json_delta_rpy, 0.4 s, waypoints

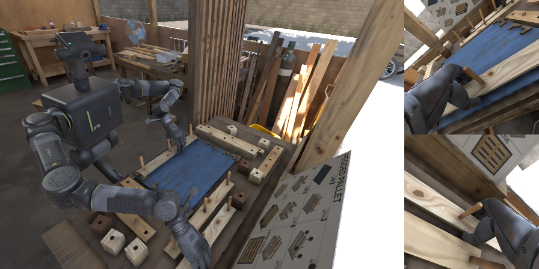R 722 -294 34, -1 1 -100, 97 -24 -1, 49, tips 15 15 124, 21 79 126, 4 78 126, -12 78 122, -28 79 109. L 403 136 51, 9 -9 -99, -96 25 -11, 45, tips 15 -18 124, 21 -77 125, 4 -78 125, -12 -78 122, -27 -74 109. Base. Camera 818 -570 726, -28 77 -58, 92 38 5

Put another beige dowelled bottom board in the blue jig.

{"right": {"position": {"x": 0.4, "y": 0.1, "z": 1.1}, "grip": 0.31, "thumb": {"thumb_x": 2.0, "thumb_y": 29.7, "thumb_z": -7.5}, "index": {"index_x": 0.0, "index_y": -15.8, "index_z": -3.0}, "middle": {"middle_x": 0.0, "middle_y": -8.1, "middle_z": -1.9}, "ring": {"ring_x": 0.0, "ring_y": -5.5, "ring_z": 0.0}, "little": {"little_x": 0.0, "little_y": -5.1, "little_z": 0.0}}, "left": {"position": {"x": -2.3, "y": 0.7, "z": -2.6}, "rotation": {"roll": -0.5, "pitch": 0.7, "yaw": 0.1}, "grip": 0.31, "thumb": {"thumb_x": 1.8, "thumb_y": -22.0, "thumb_z": -5.0}, "index": {"index_x": 0.0, "index_y": 12.0, "index_z": -2.0}, "middle": {"middle_x": 0.5, "middle_y": 6.9, "middle_z": -1.9}, "ring": {"ring_x": -1.1, "ring_y": 3.0, "ring_z": -1.0}, "little": {"little_x": 0.1, "little_y": 0.1, "little_z": 0.0}}, "base": {"forward": -0.1, "left": 0.1, "turn_left": 0.0}}
